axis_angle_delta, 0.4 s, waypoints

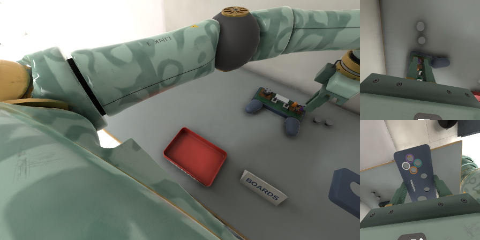R 385 -205 106, -1 1 -100, -100 -8 1, 65. L 596 -51 53, 0 1 -100, -100 -9 0, 13. Base. Head 42 58. Camera 151 46 397, 39 35 -85, 67 -74 0

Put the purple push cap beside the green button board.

right position: 0.0 0.0 0.0; gripper: 5.5
left position: 0.2 0.3 -1.2; rotation: -0.81 -0.56 0.16 0.2
base: 0.0 0.0 0.0
head: -0.1 0.0
